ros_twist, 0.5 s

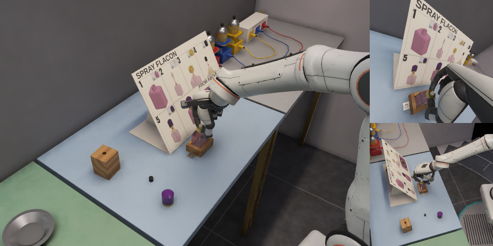R 629 -108 79, 0 0 -100, 87 -50 0, 8, tips 20 45 155, 30 85 157, 9 63 99, -14 58 89, -31 58 80. Camera 48 522 800, 56 -53 -63, -67 -74 2

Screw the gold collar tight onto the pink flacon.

twist: {linear: {x: 0.000, y: 0.000, z: 0.000}, angular: {x: 0.00, y: 0.00, z: 0.00}}
gripper: {position: 0.016}
thumb: {thumb_x: -0.005, thumb_y: -0.028, thumb_z: 0.006}
index: {index_x: -0.004, index_y: 0.028, index_z: 0.007}
middle: {middle_x: 0.000, middle_y: 0.000, middle_z: 0.000}
ring: {ring_x: 0.000, ring_y: 0.000, ring_z: 0.000}
little: {little_x: 0.000, little_y: 0.000, little_z: 0.000}
